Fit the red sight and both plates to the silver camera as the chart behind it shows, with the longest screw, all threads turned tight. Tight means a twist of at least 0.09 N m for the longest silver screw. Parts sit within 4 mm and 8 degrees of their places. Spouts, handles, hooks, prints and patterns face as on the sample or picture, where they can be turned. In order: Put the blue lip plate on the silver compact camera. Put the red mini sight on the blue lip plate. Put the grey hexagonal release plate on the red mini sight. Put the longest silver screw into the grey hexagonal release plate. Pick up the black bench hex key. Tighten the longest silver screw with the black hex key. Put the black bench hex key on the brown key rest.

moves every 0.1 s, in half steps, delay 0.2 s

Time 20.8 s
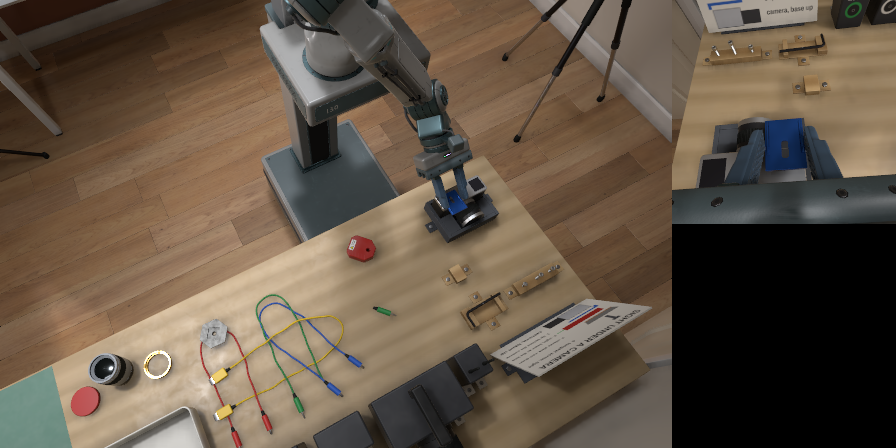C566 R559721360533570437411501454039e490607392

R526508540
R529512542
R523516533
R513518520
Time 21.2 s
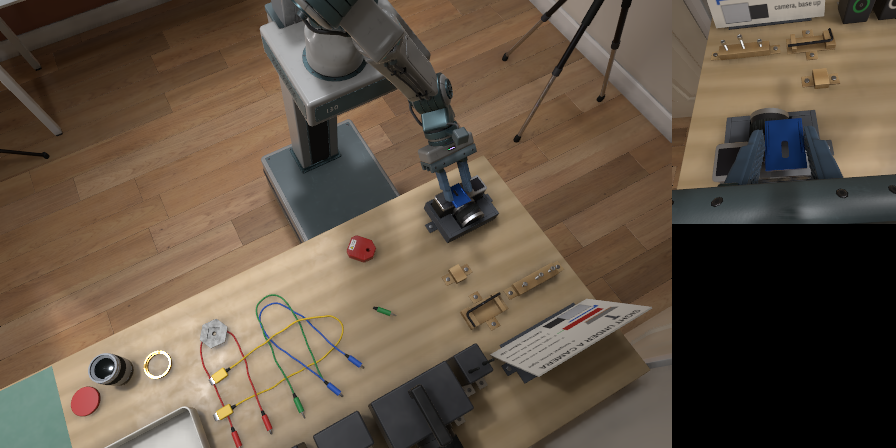C566 R563722365533570437411501454039e493608391

R505516509
R502514502
R502510498
R502506498
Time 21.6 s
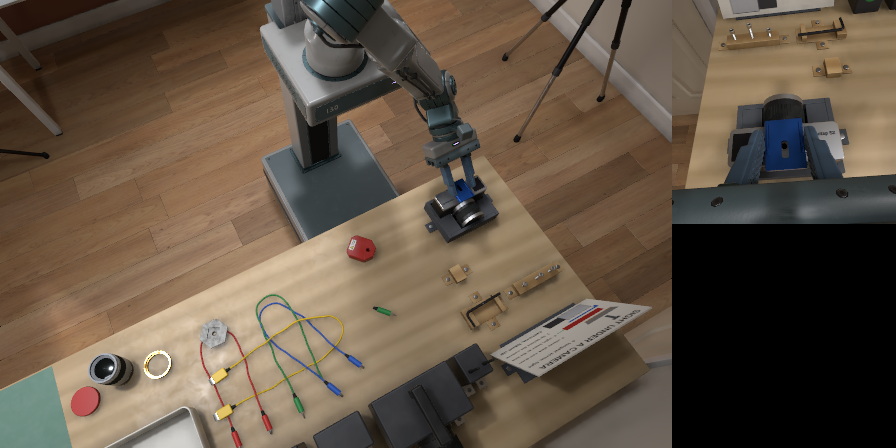C566 R566725369533570437411501454039e499613387

hold
R500502500
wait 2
R500502500500500500540
R500502500500500500540
R500502500500498502540
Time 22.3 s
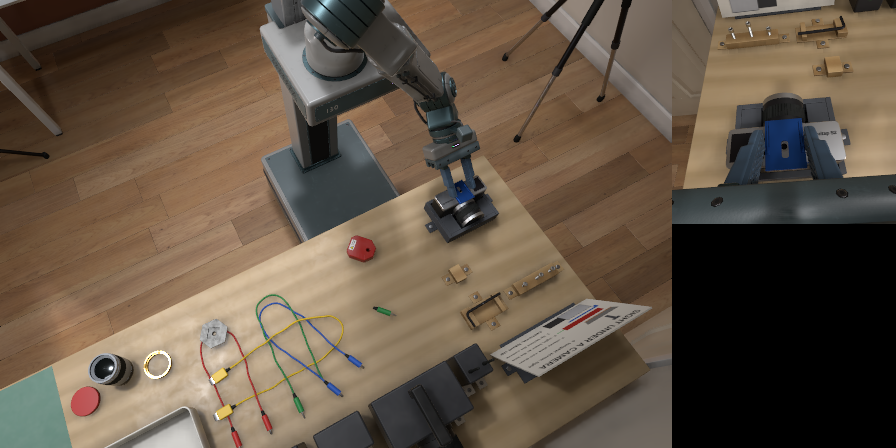C566 R566726369533570437411501454039e499614386

R500502500500500502512
R500502500500500500500
hold
R500498500
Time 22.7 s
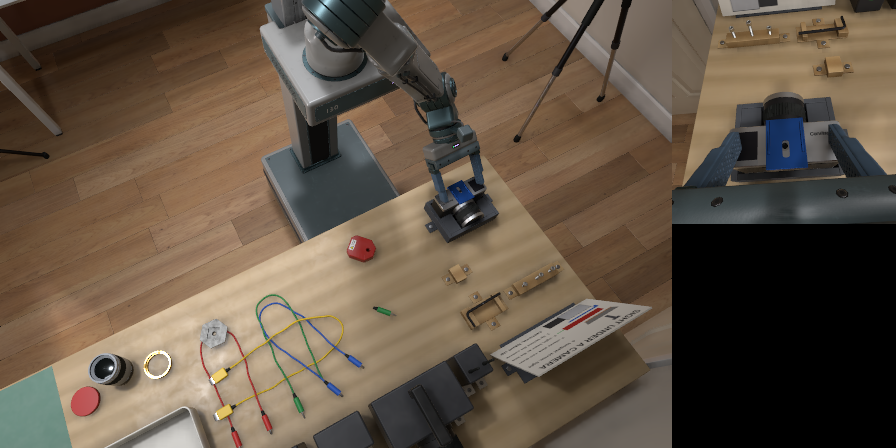C566 R566726369533570437411500454086e499613386

R500490500
R494478499500506500500
R481464495500516500500
R463462483498530500500
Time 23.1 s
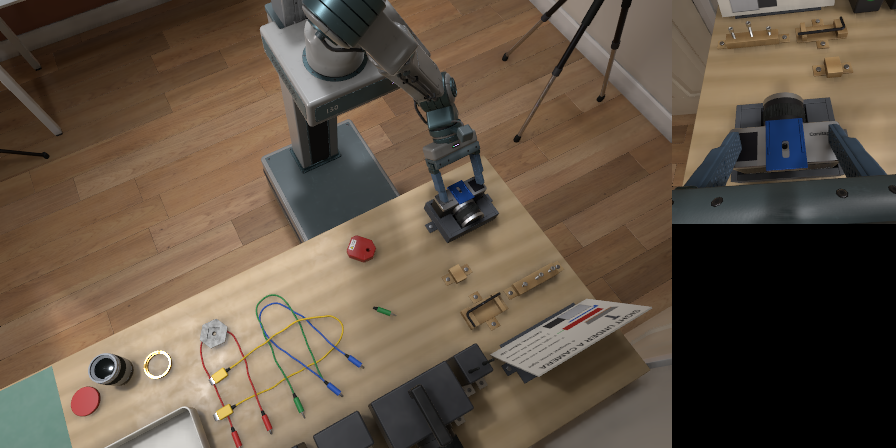C566 R566725369533570437411500454087e499613387

R443468470494546503500
R427480461492558503500
R419492458492562503500
R412502457494564503500e508514487
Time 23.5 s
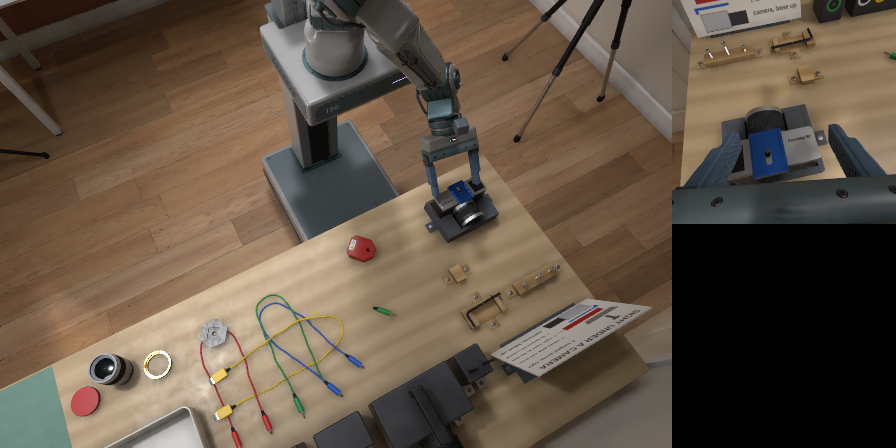C566 R559718365519569431404499472087e499606393

R410508457494566503500e505522477
R413512459492566503500e506528473
R415516462493566505500e506534471
R418518466493564505500e503538469
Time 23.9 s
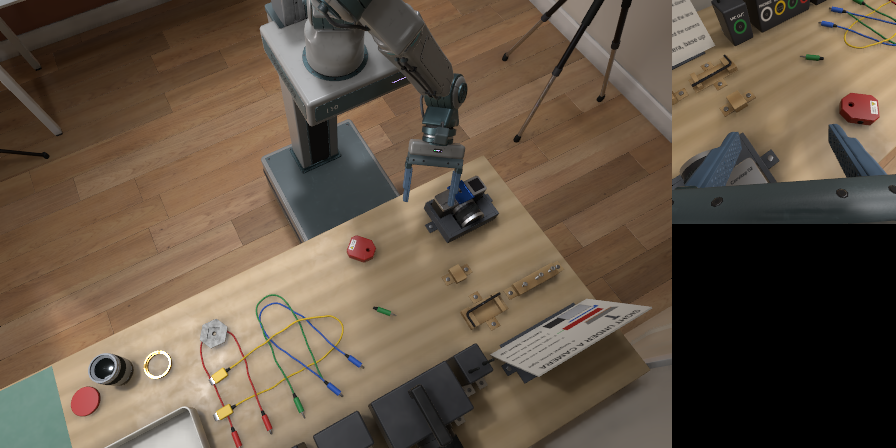C566 R541718357485566426402497517087e501607392

R418522466492564503500
R420530468492564503500
R425536471494564503500
R436542478494560503500
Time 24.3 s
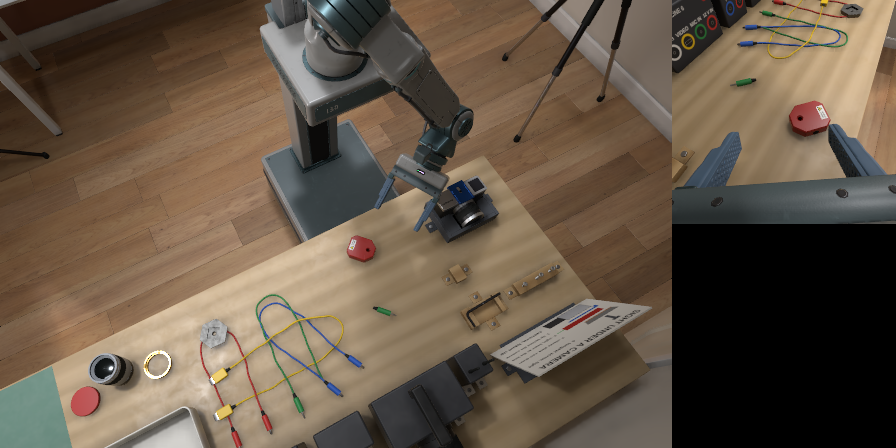C566 R524722349452561438420497559087e501615386

R449546482494550503500e496562462
R464544487496534503500
R479534493498520502500
R491518497498508500500
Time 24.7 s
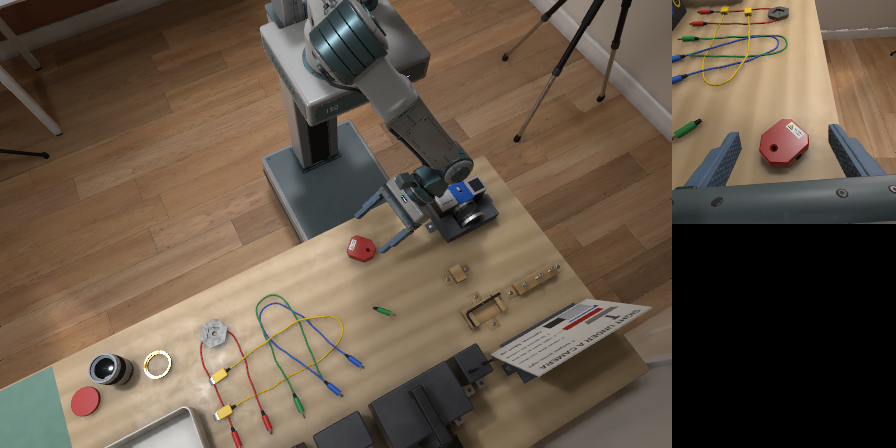C566 R511730344429558461451499587087e501626378

R500508500
hold
R500500500500500500500
hold
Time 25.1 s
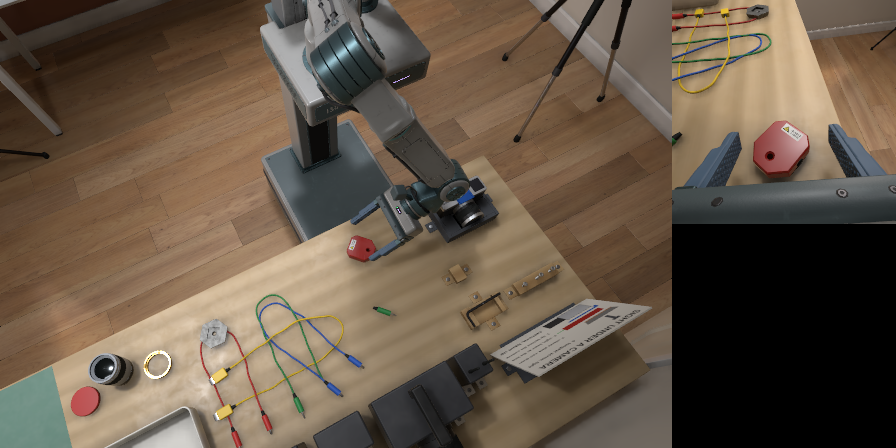C566 R508735343425557467459500591087e501631375

R497504496
R493512493500498500500
R490524489
R490536489500498500500
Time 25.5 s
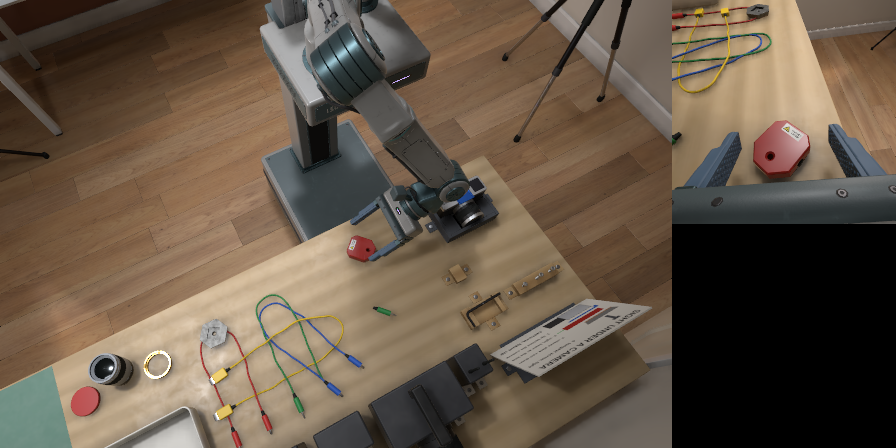C566 R507736342425557466459500591087e501632375

R493536493
R497526496
R500514500
R500506500
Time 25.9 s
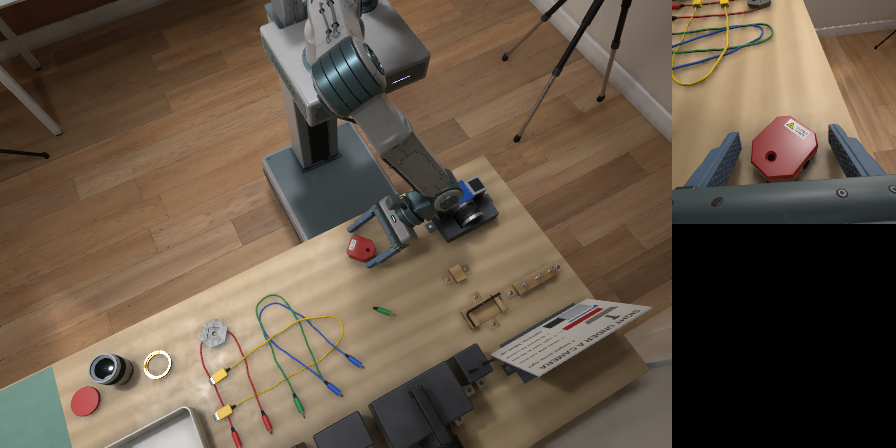C566 R506742341425557466458500591087e501636373

hold
hold
hold
R500500500500500500460
R500500500500500500460
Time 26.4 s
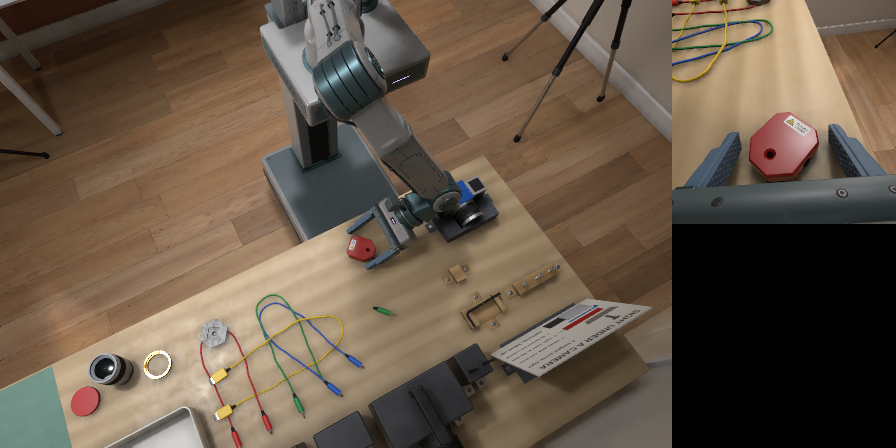C566 R506743341425557466458500591087e501637372

R500500500500500500460
R500500500500500500490
R500500500500500500490
R500500500500500500490
R500496500
R500490500
R502476500500494500500e489480508
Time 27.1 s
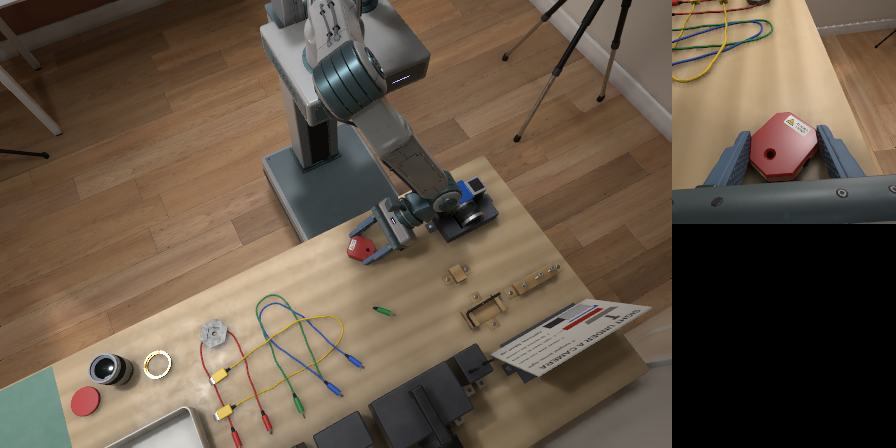C566 R506743341425557466458500591064e501637372

R504460499500486500500e486464514
R510450498500472500500
R522448499500454500500
R531452501500442500500
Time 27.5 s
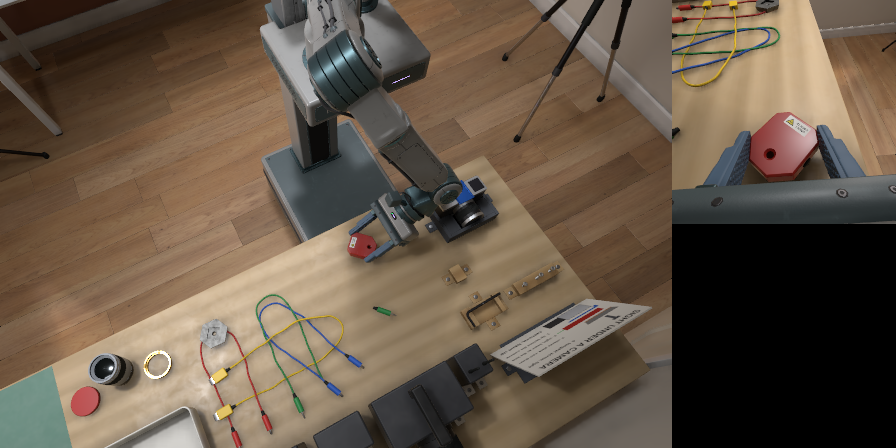C566 R506737340428557461452500588064e500633374

R539456504500434500500
R544462507500432498500e481446537
R550468510500432500500e477454534
R554474512498432500500
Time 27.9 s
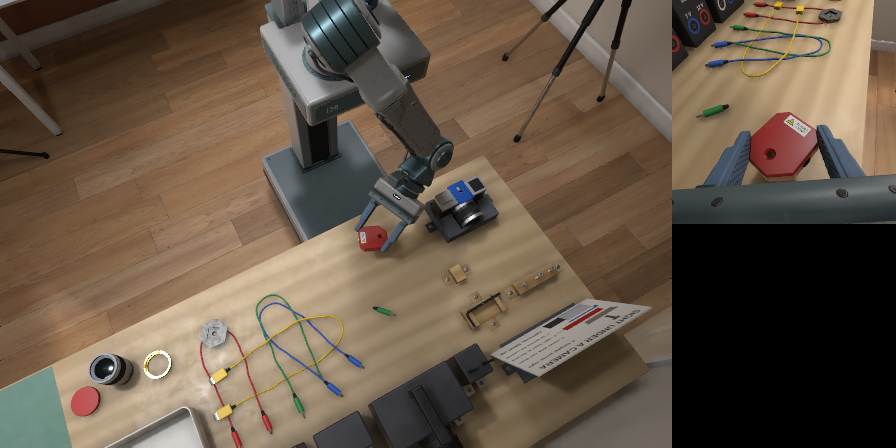C566 R514727341455558432417500555064e497617383

R559476513498432498500
R559478517500432498500
R560482519500430500500
R562484523500430500500
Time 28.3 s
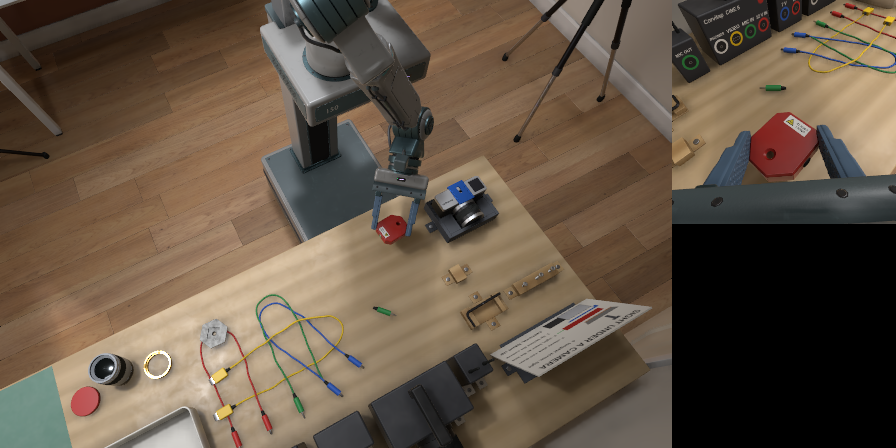C566 R525723344487557419401500516064e494612388

R562486523500432498500
R563488525500432498500
R561490527500430498500
R561490529500430498500
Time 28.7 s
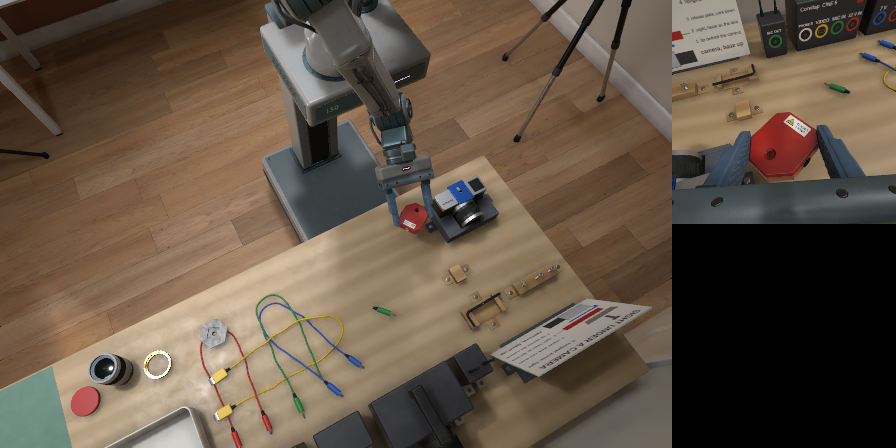C566 R537720349526558422405500468064e486606393

R561492529500430498500
R561494529500432498500
R559498531500432498500
R556500532500438498500e415564477
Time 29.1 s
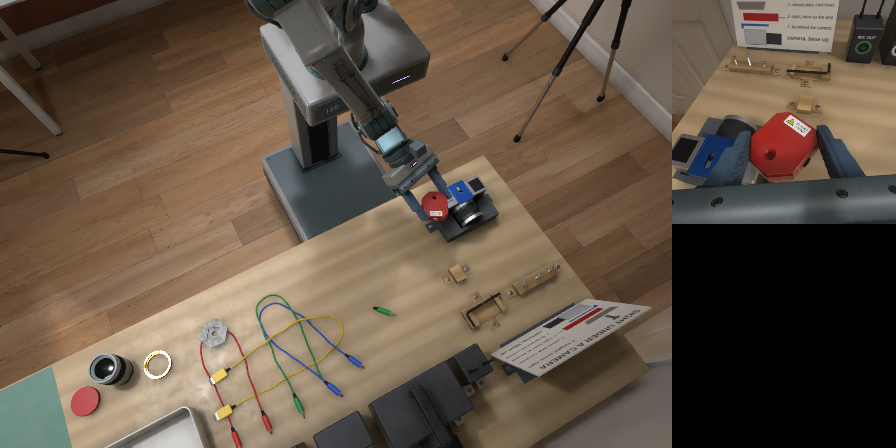C566 R550718356560558444432500427064e475607395

R551504529498450498500e431570470
R542506522500468498500
R532508513500484498500
R517506505
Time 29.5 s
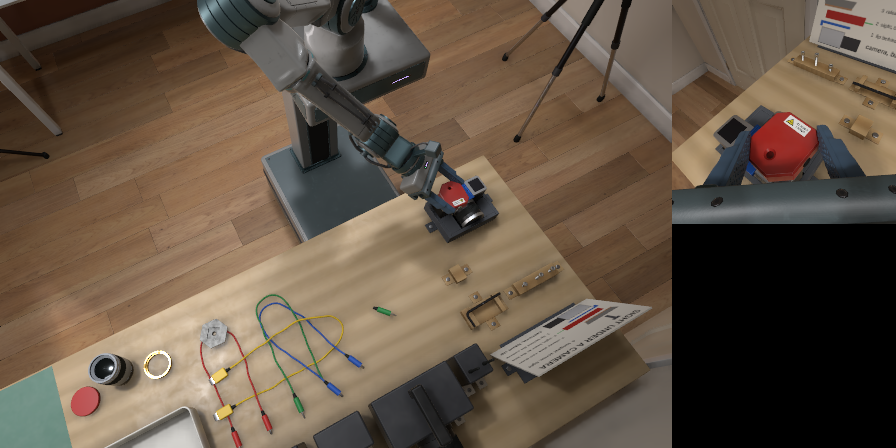C566 R561719363577557473468500405064e459620390

R506502501
hold
hold
R509502505
R515506508
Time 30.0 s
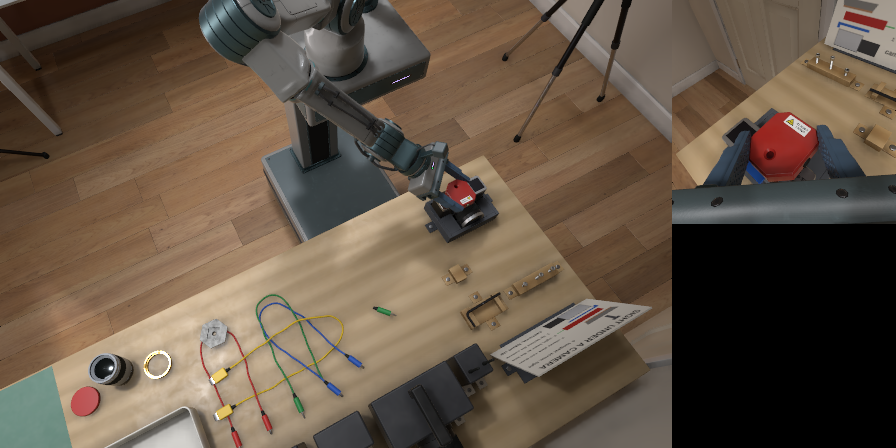C566 R564720364578557475470500405064e460621388

R520514511
R518518509502502500500
R511518506
R504516501
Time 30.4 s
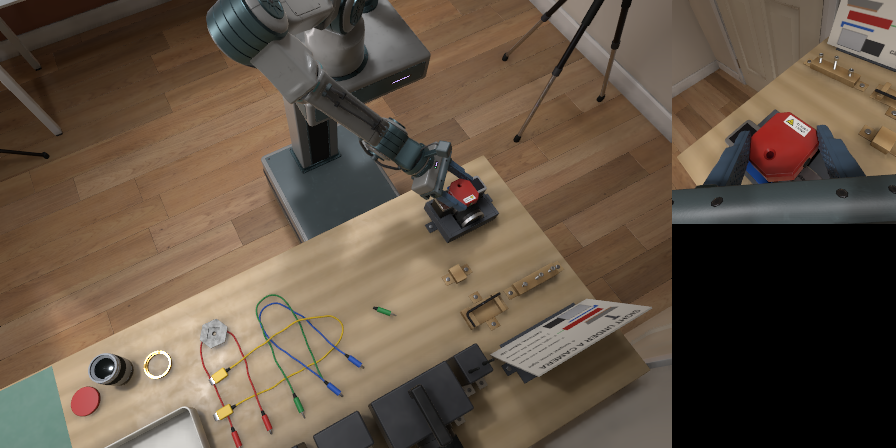C566 R566722365578557475470500405064e464621387

R500512500
R500508500
hold
hold
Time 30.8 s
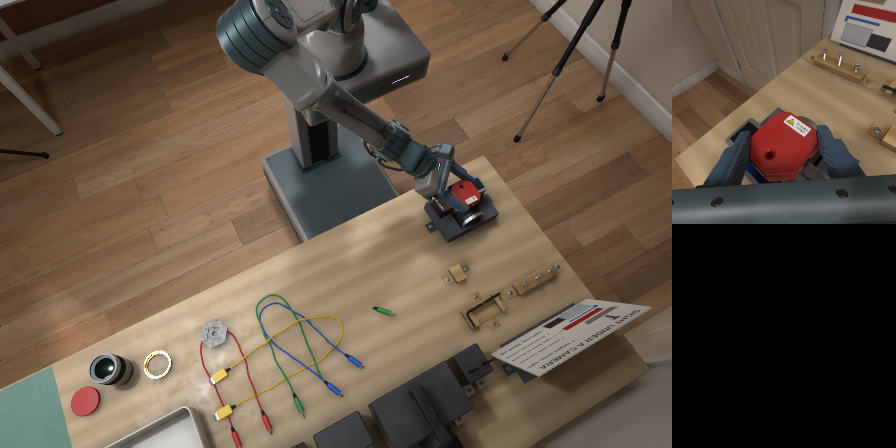C566 R568724366578557475469500405064e467623384

R500504500
R500502502
R505502503
R507502503
hold
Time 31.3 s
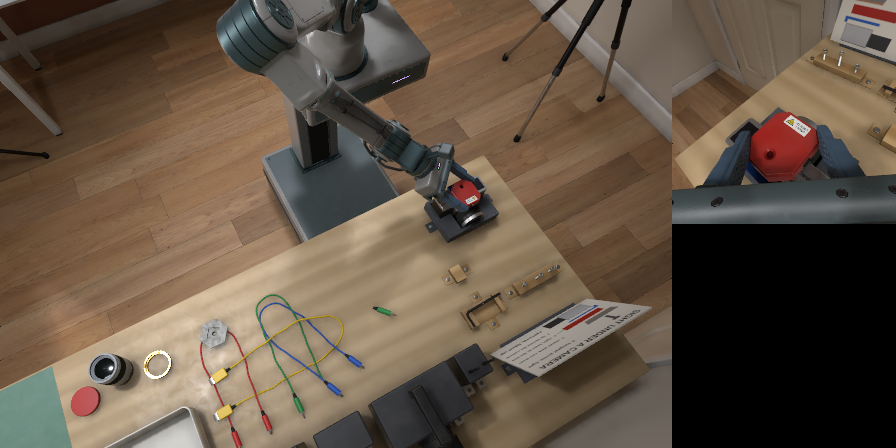C566 R568724366578557475469500405064e467623384

hold
R496500499
hold
hold
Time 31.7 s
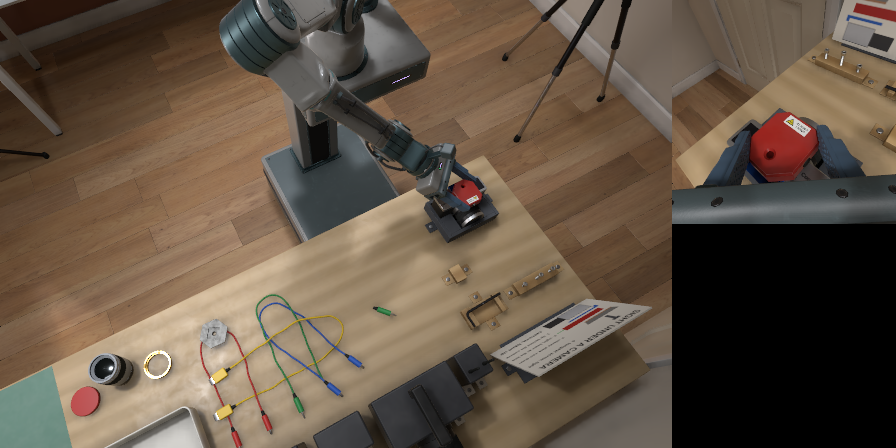C566 R569725366578557475469501405064e468623384

hold
R500502500500500500516
hold
hold
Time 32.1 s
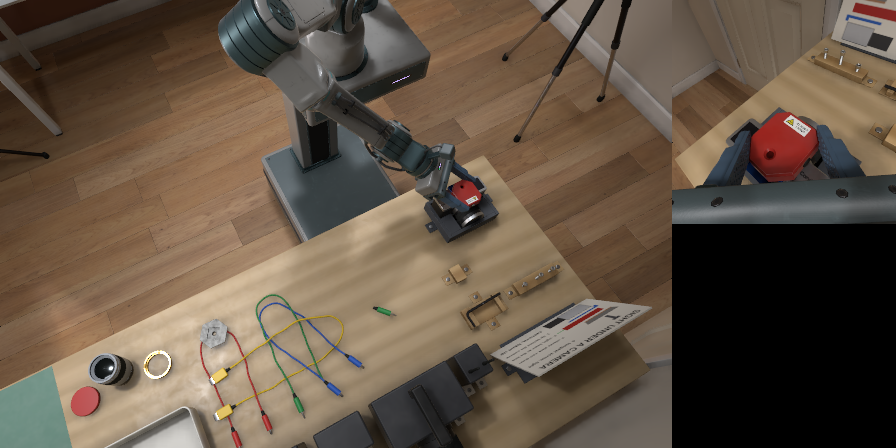C566 R568725366578557475469501405064e467623384

hold
R500498500
R498492500
R498482500
R494466501496498503500
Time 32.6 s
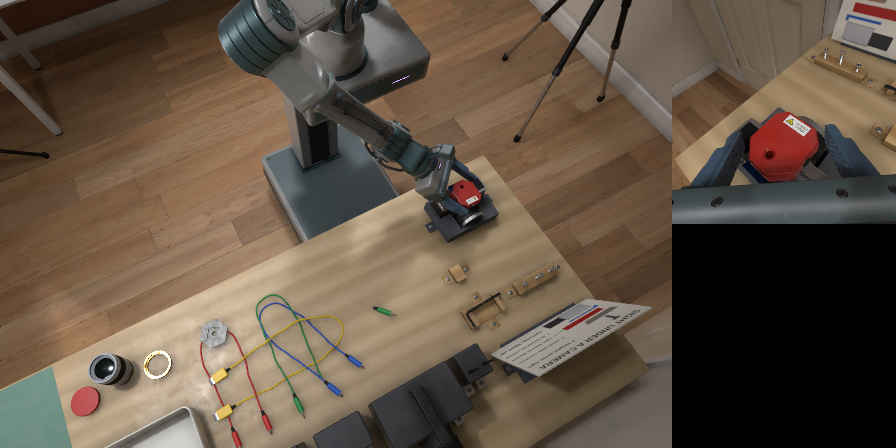C566 R568725366578557475469501405080e467623384

R485456496493494507500
R461454484481482521500
R436462467467470535500
R410474453455456549500
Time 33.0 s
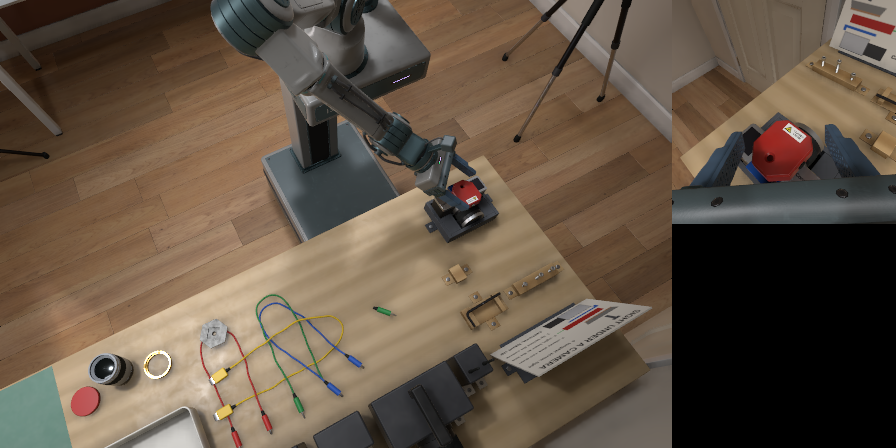C566 R566718365577559475472496404080e465618389

R392488444450446558500
R379498436451440562500e424514534
R376504432455436562500e420536518
R374508432461432563500e431546509
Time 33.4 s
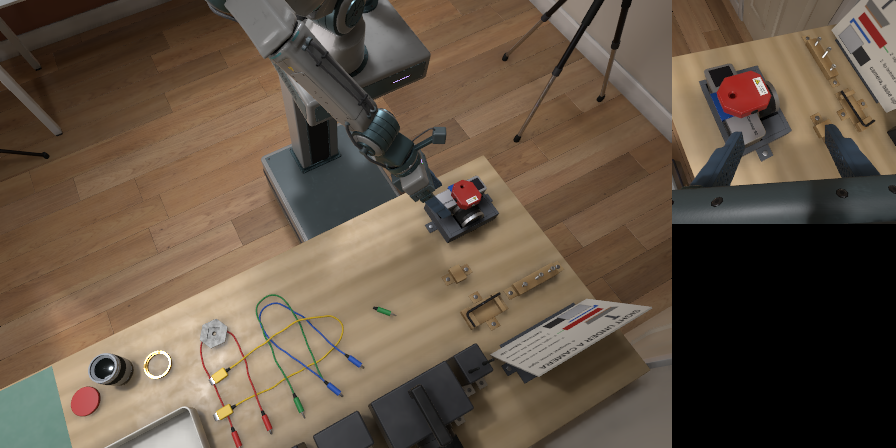C566 R546713355560577476512463408080e457609401

R375510436467428564500e452540501
R377512436473424563500e469534495
R377512436481422562500e484528488
R375516436487420561500e493526483
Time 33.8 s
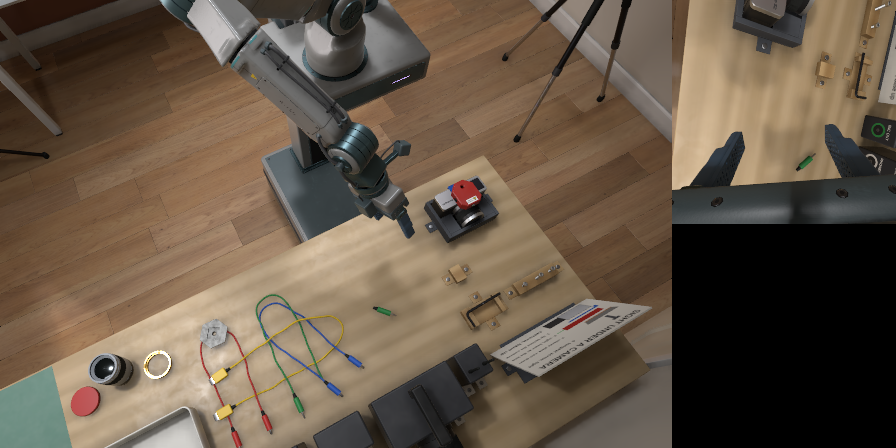C566 R517715340529593478576463446080e441619403

R375516438493418562500e501524478
R375518438501418561500e508526470
R377518438509418559500e515528465
R377522438517416558500e519530463
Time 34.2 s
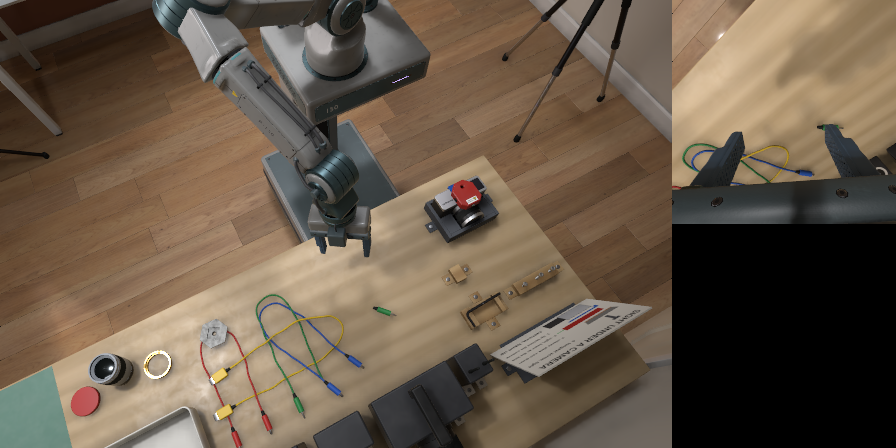C566 R494717329503598482600496493080e440623401

R379522438523416555500e522536458
R379524438529418554500e526538456
R379526438535420553500e529544453
R379528440542422552500e535550450
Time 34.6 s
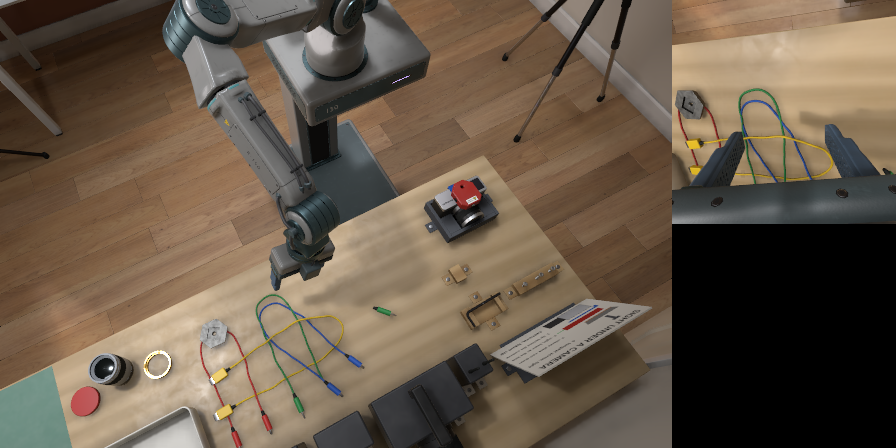C566 R468720316473596488581529551080e442630394

R381532439548426551500e538562448
R386538441552430547500e540570447
R392544444553436542500e541580449
R410550451542452534500
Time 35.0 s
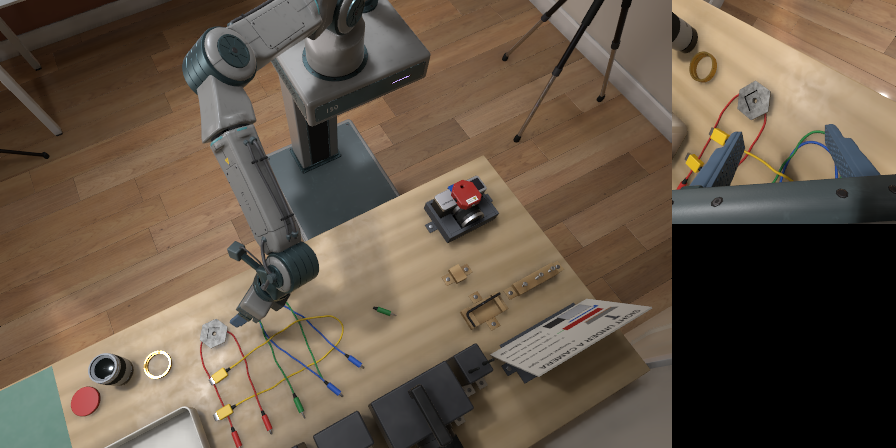C566 R443725304445584496531525592080e448640384

R433552462528468524500
R462542476514482512500
R484530486
R497516492
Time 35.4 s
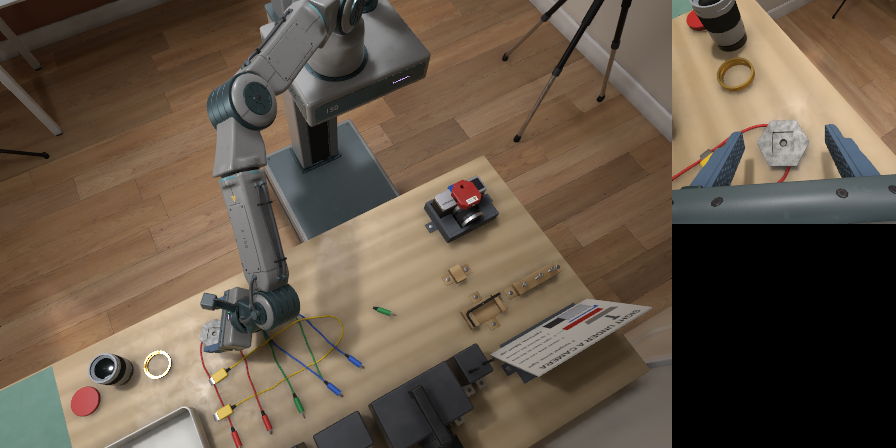C566 R425734295430571500500501600080e455656376

hold
hold
hold
hold
hold
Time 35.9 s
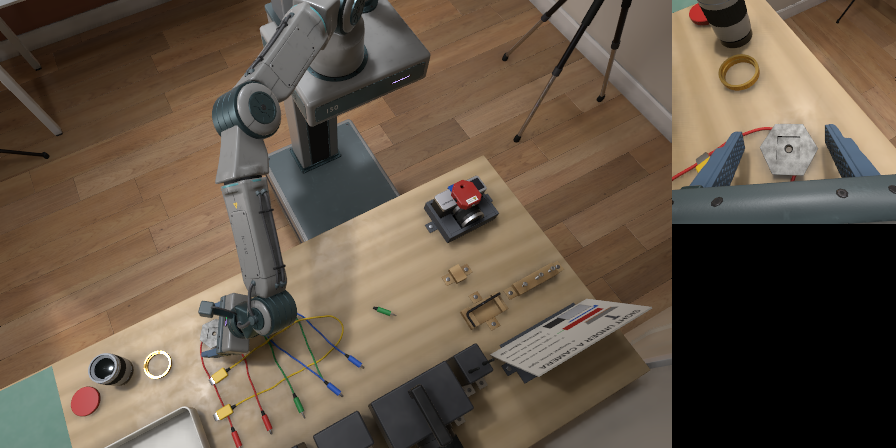C566 R424737294429571499498500600080e456660374

R502500500
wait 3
R500500500501492504500
R500500500499482508500
R496500501496468515500e476466518
R496500501495456517500
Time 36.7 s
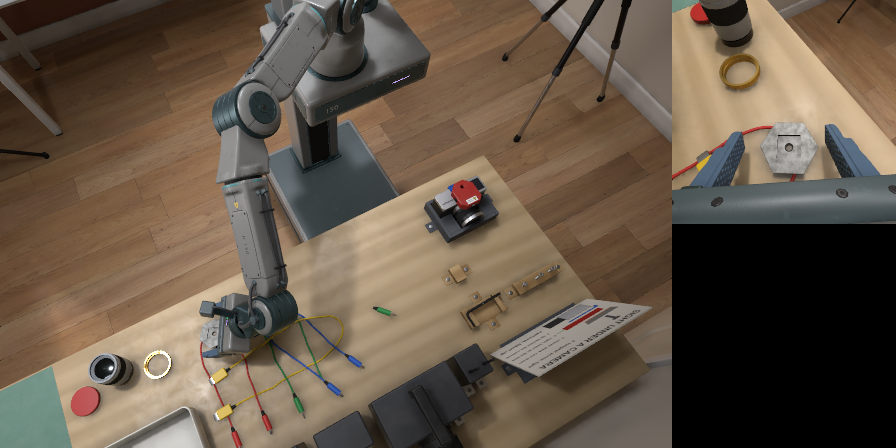C566 R424737294429570497496500600080e456659374

R498504500495454517500
R500510502497458517500
R500522502498472510500e485496508
R500528500499486506500e490514502
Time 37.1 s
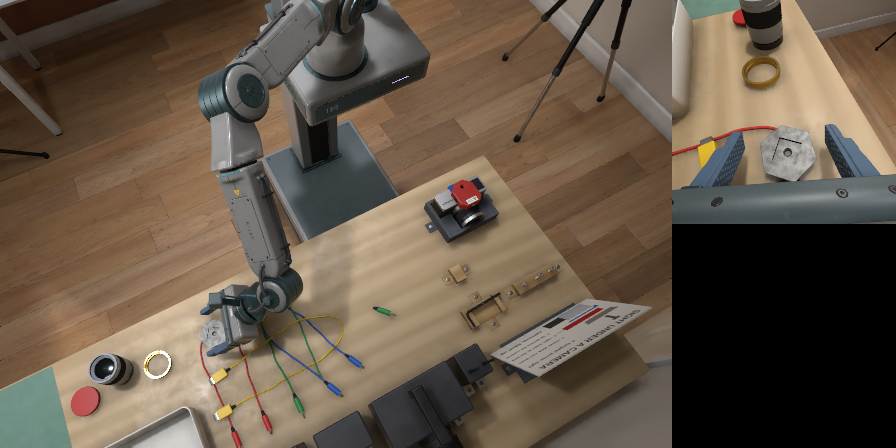C566 R423737294425562475469501595080e451651378

R500526500
R502516498
hold
hold
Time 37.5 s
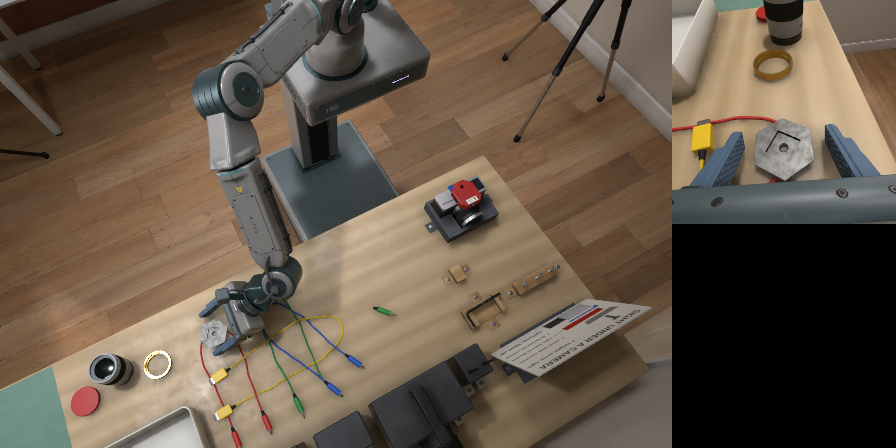C566 R423742294426557465457499590080e450652379

hold
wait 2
R498500502
hold
hold
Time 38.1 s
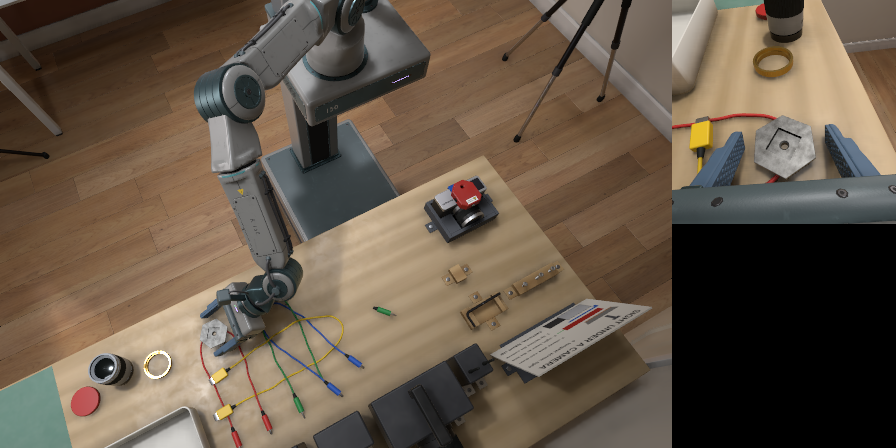C566 R423743294426557465457499590080e450653379

hold
R500500500500500500460
R500500500500498500460
R500500500500498500460
R500500500500500500490
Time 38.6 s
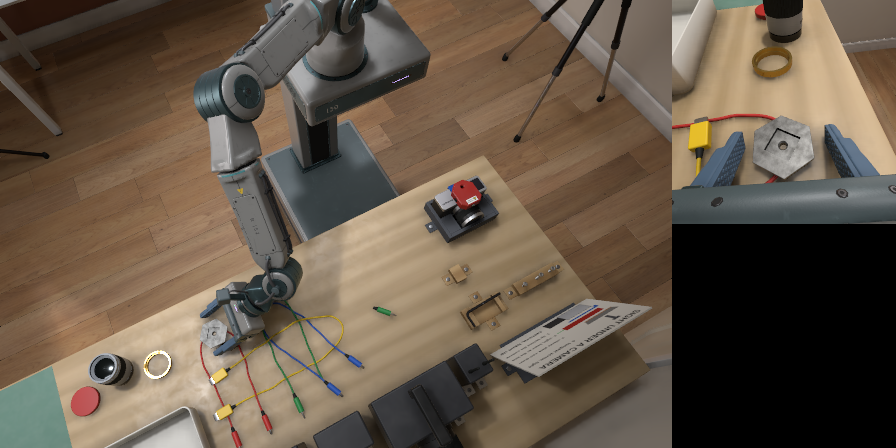C566 R423743294426557465457499590065e450653379

R500500500500500500490
R500500500500500500490
R500498500
R500492500
R502482500
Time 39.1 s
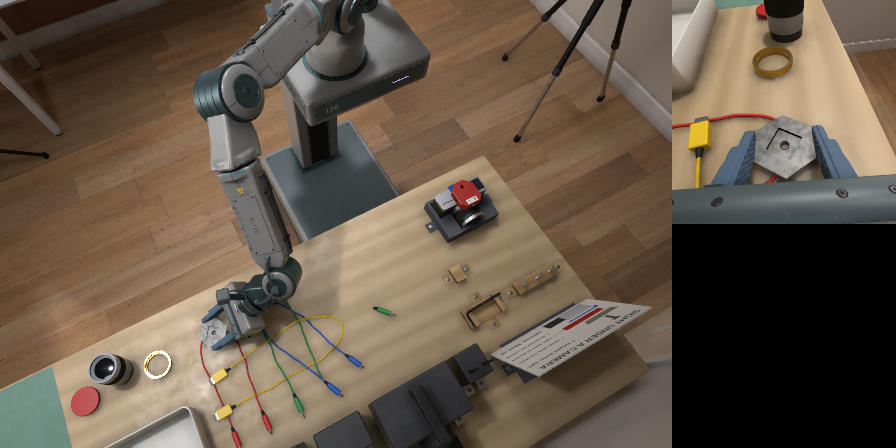C566 R423743294426557465456499590055e450652379

R507464505
R518448511500498500500
R540432524500494500500e499436522
R564430537500490500500e504426528
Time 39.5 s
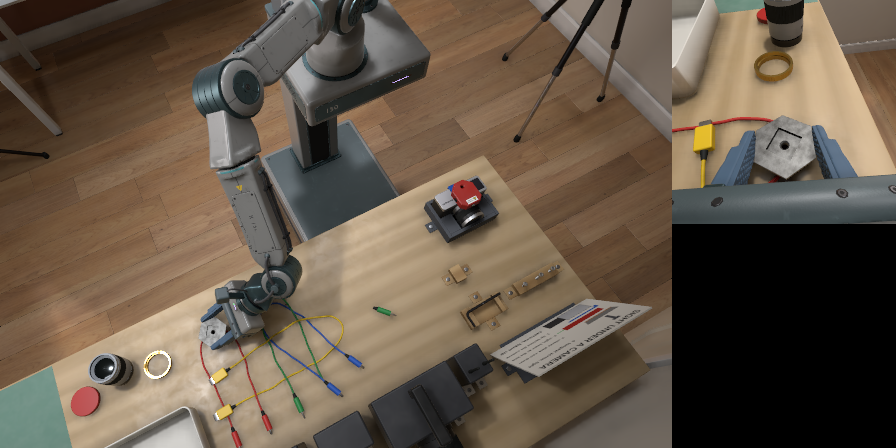C566 R423740294426557465457499590055e450649380

R585436550500488500500e512422528
R598446558500486500500e522426525
R607456564500486500500e528434522
R612466568500486500500e533444517
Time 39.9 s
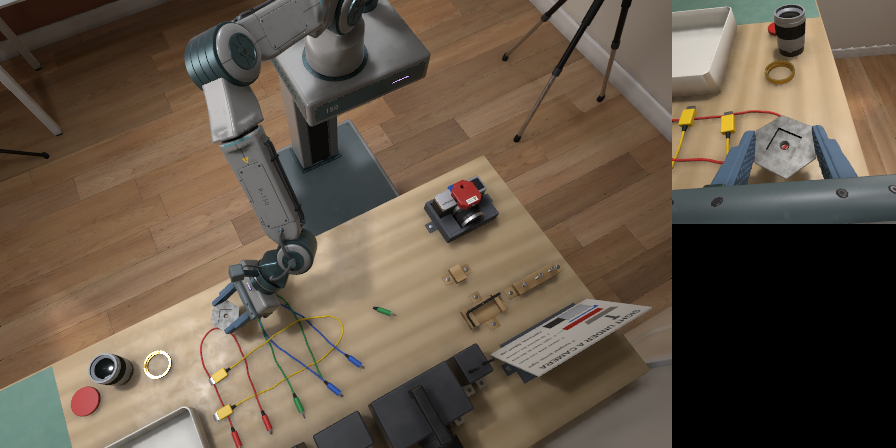C566 R435726301428557460451500587055e451635385

R612472568502486500500e536452513
R612476568502486500500e540460508
R614480567500486500500e543466503
R616484569500484500500e547472501
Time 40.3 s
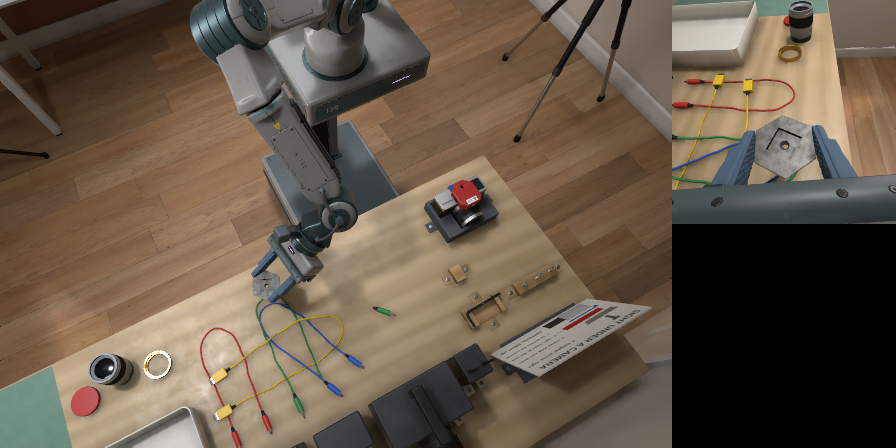C566 R458718314433557452442500582055e457622389

R616486567502484500500e550478496
R616486567502486500500e554484494
R614490569500486500500e559490489
R614492569500484502500e563494486
